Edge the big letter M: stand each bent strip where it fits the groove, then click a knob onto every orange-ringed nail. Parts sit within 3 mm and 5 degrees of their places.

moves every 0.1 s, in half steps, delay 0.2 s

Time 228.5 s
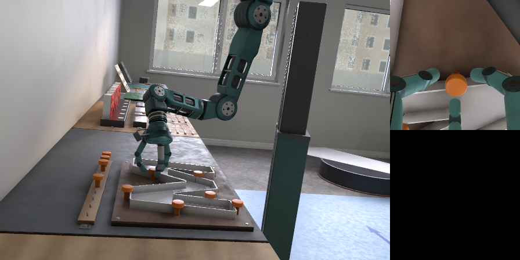C511 R477591547500600500461500592051t500466653i530517652m471517652e530540592

R462468472500522500500
R436480453500538500500
R416494438500550500500
R402500427500556500500
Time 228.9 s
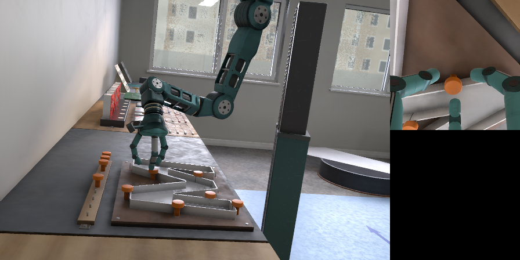C511 R471585543499600500472500596051t500466653i530517652m470517652e526539589

R398500424500558500500
R402498427498556502500
R414498436498552502500
R438504453498538502500
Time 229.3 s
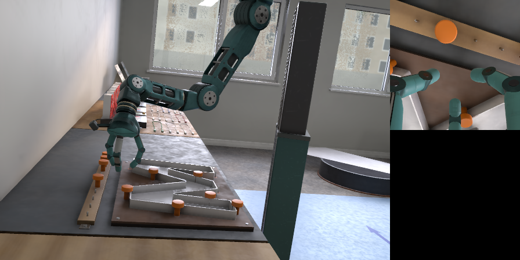C511 R453585529501600501508499600051t500466653i530517652m470517652e511531579

R460508471498524502500
R480510486
R494510497500504502500
hold
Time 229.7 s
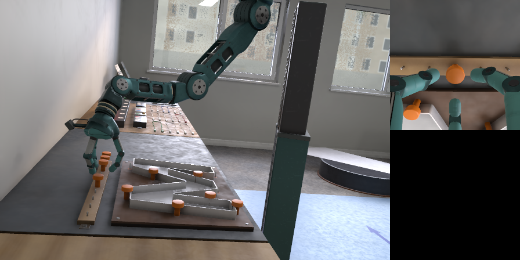C511 R438585518501600500537500593051t500466653i530517652m470517652e501522570

hold
hold
R498514502t500505500i496498500m503498501
R498524502
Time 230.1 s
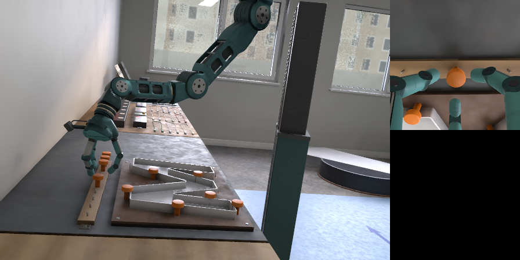C511 R438586518500600500538500592051t500466653i530517652m470517652e500521570

R500526502t500505500i496498500m504498500
R500520502t500505500i496498500m505497500
R500512500t500505500i496498500m505497500
R500506500t500505500i496498500m504497500
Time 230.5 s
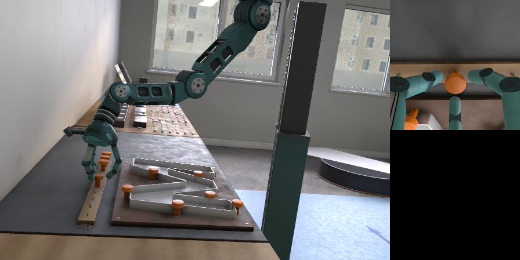C511 R438591519500600500538500592043t500471653i526515652m474515653e499521570

Rt500505500i496498500m505497500
Rt500505500i496498500m505497500
R500500500t500505500i496498500m505497500
Rt500501500i496497500m501500500
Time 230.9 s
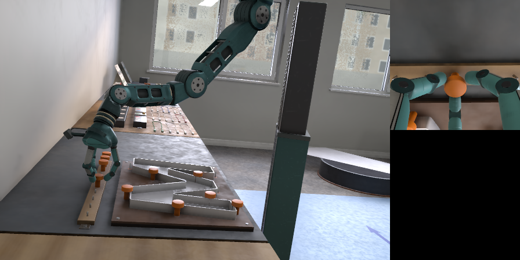C511 R438592519500600500538500592031t500478653i521512652m479512653e499520569

Rt500508496i490494495m511494494
Rt500524487i472484481m530483480
Rt500530482i465480473m536479472
Ri466481475m535480474
Rt500528483
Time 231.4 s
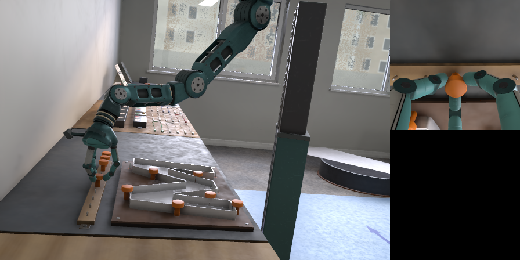C511 R438592519500600500538500592025t500480652i519511652m481511652e499520569

hold
Rt500527484
hold
R500498500
R500490500
R500478502
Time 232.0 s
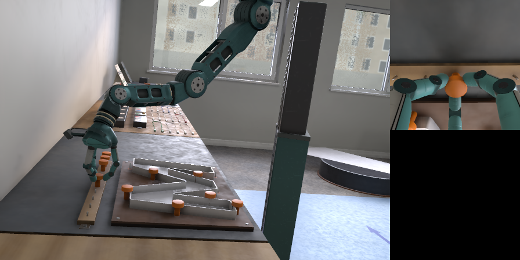C511 R438592519500600500538500592024t500481652i519511652m482510652e499520569

R500460500
R500448500
R500456500
R500470502500498500500
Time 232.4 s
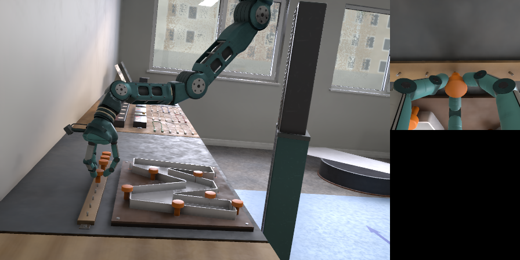C511 R438588519500600500538500592024t500481652i519511652m482510652e500521570

R500486500
R500496500500500500500
hold
hold
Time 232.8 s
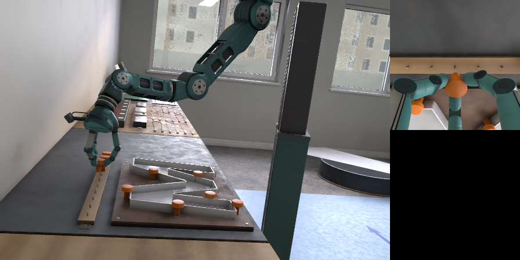C511 R438580519499600500537500593024t500481652i519511652m482510652e500522570

R514500502500494500500
R531500504500488500500
R560500509500476500500
R586500514500464500500
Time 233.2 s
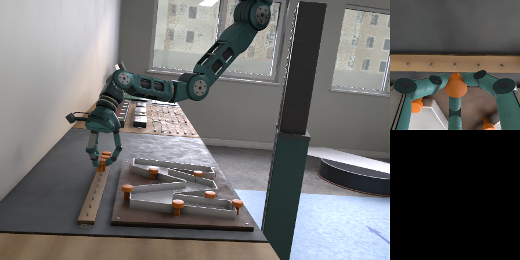C511 R440581519499600500535500594024t500481652i519511652m482510652e501523571

R613500516500456500500t500529482i465480472m536479472
R627500517500450498500t500532479i461478467m539477467
R633500520502446498500t500535476i458476462m542476461
R633500520502444498500t500537474i457475459m544475458
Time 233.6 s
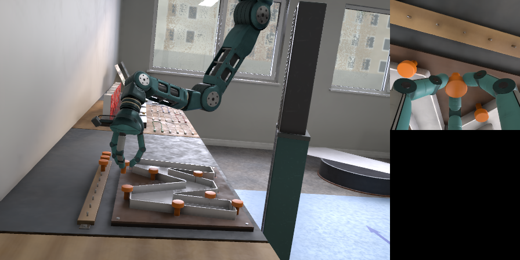C511 R460581522499600500508500600024t500481652i519511652m482510652e513531576

R633502518502444498500
R633502518502446498500t500536474
R633502520502446498500
R633502520502446498500
